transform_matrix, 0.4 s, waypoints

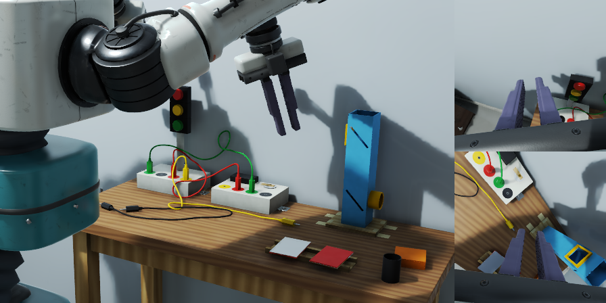R 566 -247 202, 25 -20 -95, 63 -71 32, 20. L 585 157 316, 71 29 -65, 37 -93 -1, 20. Base. Camera -644 -724 493, 86 44 -26, 46 -89 2
right matrix: 0.737 0.628 0.249 0.566 0.673 -0.711 -0.201 -0.247 0.051 0.316 -0.948 0.202; gripper: 0.020
left matrix: 0.604 0.368 0.707 0.585 0.233 -0.930 0.285 0.157 0.762 -0.007 -0.647 0.316; gripper: 0.020
base: 0.000 0.000 0.000

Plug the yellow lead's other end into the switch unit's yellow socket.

right matrix: 0.604 0.789 0.109 0.562 0.772 -0.546 -0.325 -0.237 -0.197 0.281 -0.939 0.164
left matrix: 0.603 0.372 0.706 0.588 0.233 -0.928 0.290 0.177 0.763 -0.010 -0.646 0.326
